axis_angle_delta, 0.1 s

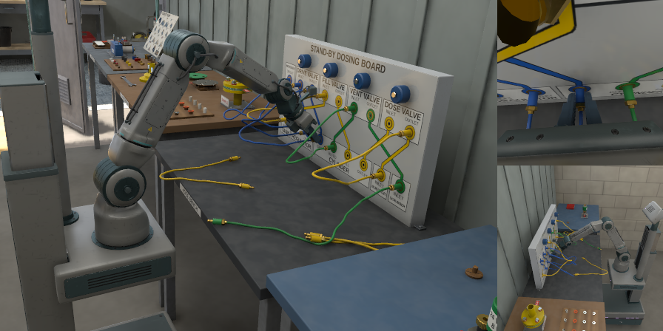R 722 67 103, 67 -2 -74, -4 -100 0, 14. Base. Camera -189 -1175 604, 44 82 -37, 89 -46 4

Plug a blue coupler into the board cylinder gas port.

position: -0.2 0.1 0.0; rotation: 0.18 0.95 0.26 0.3; gripper: 0.0
base: 0.0 0.0 0.0
